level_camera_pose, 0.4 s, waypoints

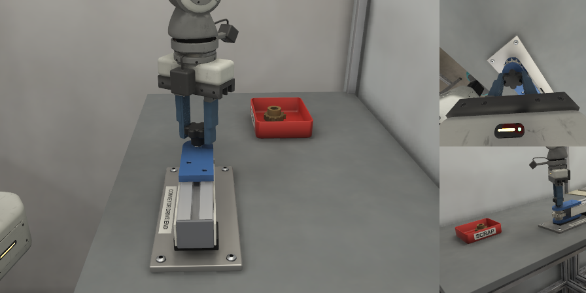R -38 293 661, 0 100 0, 86 0 -51, 37. Camera 397, 0 43 90, 100 1 0
R491573415500600500586500449037

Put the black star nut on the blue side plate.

R491573415500600500558500418052
